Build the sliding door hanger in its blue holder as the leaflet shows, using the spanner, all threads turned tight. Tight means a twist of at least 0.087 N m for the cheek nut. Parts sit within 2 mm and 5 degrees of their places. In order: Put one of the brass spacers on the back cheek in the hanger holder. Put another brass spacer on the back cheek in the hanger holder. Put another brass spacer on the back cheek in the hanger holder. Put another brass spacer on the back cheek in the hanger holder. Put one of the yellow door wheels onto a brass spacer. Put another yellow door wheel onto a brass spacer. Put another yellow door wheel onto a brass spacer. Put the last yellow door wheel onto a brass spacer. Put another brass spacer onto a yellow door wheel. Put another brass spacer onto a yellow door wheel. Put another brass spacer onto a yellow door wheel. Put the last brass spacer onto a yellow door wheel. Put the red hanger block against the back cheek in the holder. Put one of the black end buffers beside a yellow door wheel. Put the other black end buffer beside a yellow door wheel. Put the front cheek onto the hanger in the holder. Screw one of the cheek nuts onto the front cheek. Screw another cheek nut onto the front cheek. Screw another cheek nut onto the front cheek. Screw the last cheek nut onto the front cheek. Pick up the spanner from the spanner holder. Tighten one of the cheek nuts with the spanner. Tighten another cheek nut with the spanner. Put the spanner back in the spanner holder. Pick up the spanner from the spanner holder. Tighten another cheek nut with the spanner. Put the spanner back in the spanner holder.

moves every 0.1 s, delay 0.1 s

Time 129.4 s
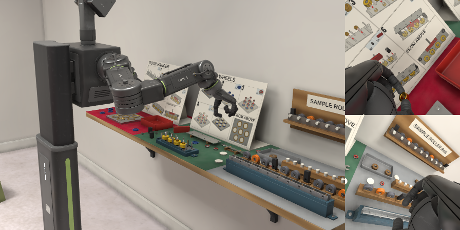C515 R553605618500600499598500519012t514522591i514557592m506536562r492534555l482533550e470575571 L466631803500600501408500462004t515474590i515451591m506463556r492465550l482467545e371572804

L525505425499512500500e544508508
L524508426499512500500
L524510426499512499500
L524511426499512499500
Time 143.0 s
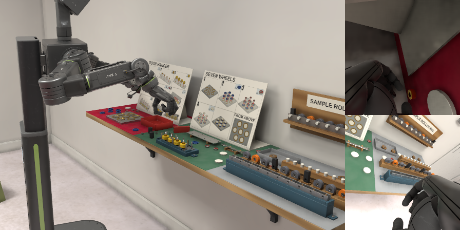C515 R499605622500600499600500493012t514522591i514557592m506536562r492534555l482533550e406575598 L476658889526577559409500541012t514478590i515443592m506463562r491466555l482467550e387587845

hold
hold
L500504499500502500500
L500509499500504500500
L500511498
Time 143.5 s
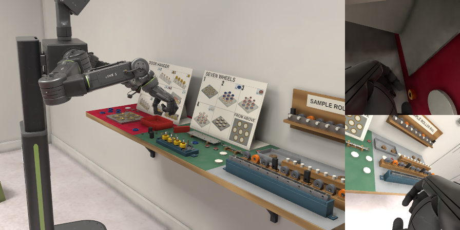C515 R499605622500600500600500493012t514522591i514557592m506536562r492534555l482533550e406575598 L476658889526577559409500541012t514478590i515443592m506463562r491466555l482467550e386587845

L499509499
hold
hold
hold
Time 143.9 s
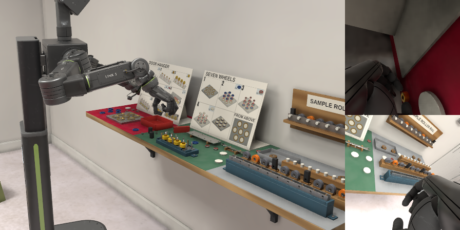C515 R499605622500600499600500493012t514522591i514557592m506536562r492534555l482533550e406575598 L476661889528577558410500544012t514478590i515443592m506463562r491466555l482467550e387591843

hold
Lt500498500i500503499
Lt500495500i500505500
hold
L499500500i501505500
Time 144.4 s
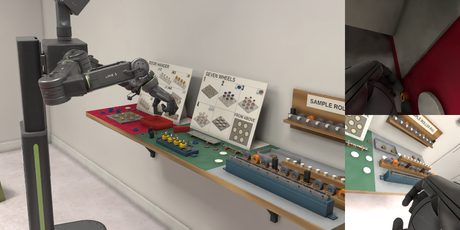C515 R499605622500600500600500493012t514522591i514557592m506536562r492534555l482533550e406575598 L476661889528577558410500544008t514475590i515446592m506463562r491466555l482467550e387591843

Li501505500
Lt500499500i500505500
Lt500502500i500501500
Lt501499499i501503498m500500499r500500498l501499499
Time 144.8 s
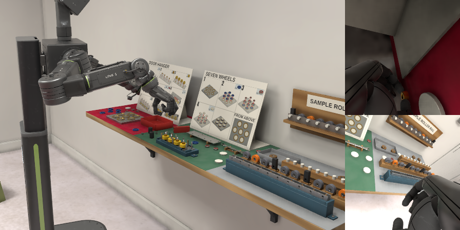C515 R499605622500600500600500493012t514522591i514557592m506536562r492534555l482533550e406575598 L476661888528577558410500544005t514473591i515449592m506463562r491466555l482467550e387591843

Lm500500497l501500498
Lt501497499i501504499r500500497l501500498
Lm500500497l500500498
Lm500500497r500500498l500500498
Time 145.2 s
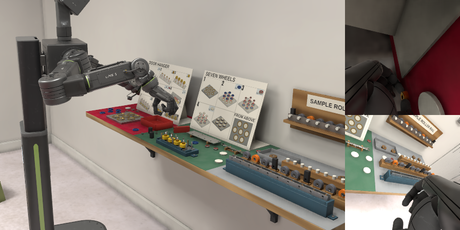C515 R499605622500600500600500493012t514522591i514557592m506536562r492534555l482533550e406575598 L476661889528577558410500544004t515474590i516450591m506463559r491466553l482467548e387591843

Lt500497499r500499498
Lt500496499m500500498l500499499
hold
hold
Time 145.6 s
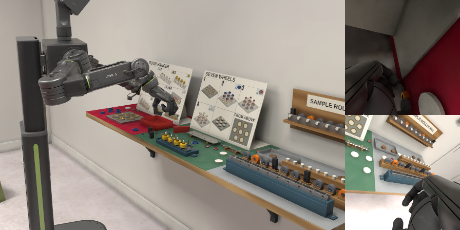C515 R499605622500600500600500493012t514522591i514557592m506536562r492534555l482533550e406575598 L476661889528577558410500544004t515473590i516450592m506463556r492466551l482467546e387591843

L498497501
L495492501
L489486502
L482480501t500498499r500499499
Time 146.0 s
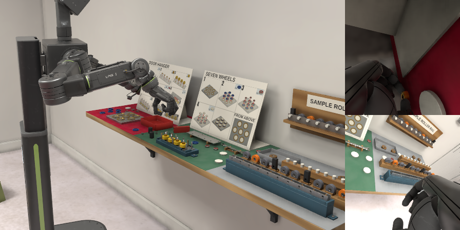C515 R499605623500600499600500493012t514522591i514557592m506536562r492534555l482533550e406575598 L476660889528577558410500544004t515473590i516450592m506463556r492466551l482466546e386591843

L471476501m500500501
L461474498
L451473492r500500501
L444472484
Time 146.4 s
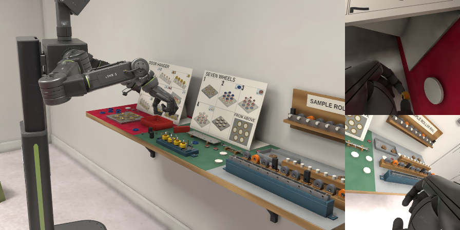C515 R499605622500600500600500493012t514522591i514557592m506536562r492534555l482533550e406575598 L467653889528576558410500544004t514473590i516450592m506463557r492465550l482466546e378584847

L438474473
L436476464t501497499
L435478456r500500499
Re501500501 L438479450t501496498i500504498e430479480
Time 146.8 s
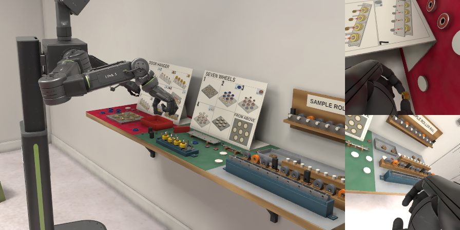C515 R499605623500600499600500493012t514522591i514557592m506536562r492534555l482533550e406575598 L449645883528576558410499544004t515473590i516450592m506463557r492465551l482466546e360573848

L447480443499501500500m500500499l500500499e435484476
L460482435499503499500t500496499e444494475
Re500503500 L480487428499504499500e460503480
L499490425499506499500e480509488
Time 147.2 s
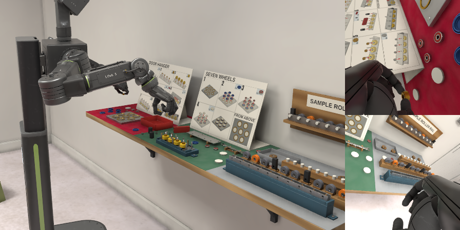C515 R498605622500600499600500493012t514522591i514557592m506536562r492534555l482533550e406575598 L433639866529576558411500545004t515473590i515451592m506463556r492465550l482466545e339568842

L517493425500507500500
L528495427500507500500
L534496428500507500500t500497499
L535496429500507500500t500498499
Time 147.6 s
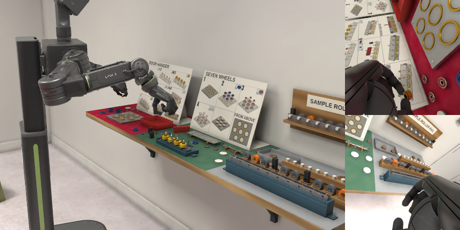C515 R498605622500600500600500493012t514522591i514557592m506536562r492534555l482533550e406576598 L437637844532576556414499551000t515471590i516453591m506463556r492465550l482466545e336570840

L536496428499507499500t500499500i500501500m500500501l501500501
L535496428499508499500t500500501i500500502m499500507r500501506l501501505
L536496428499508499500t500496501i500503501e574502516
L535497428500508500500m500500505e581507510
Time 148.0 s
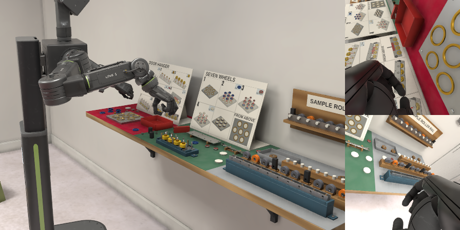C515 R499605622500600499600500493012t514522591i514557592m506536562r492534555l482533550e406576598 L448636822536577553418500557000t515470590i516454591m505464560r492466553l482467548e353570847

L535497428500507500500t500495500e586510503
L531497436499506500500t500496500e578508498
L521497455499505499500t500498499i500503499m500500499r500500499
Lt500498498m500500498r500500497l500500498
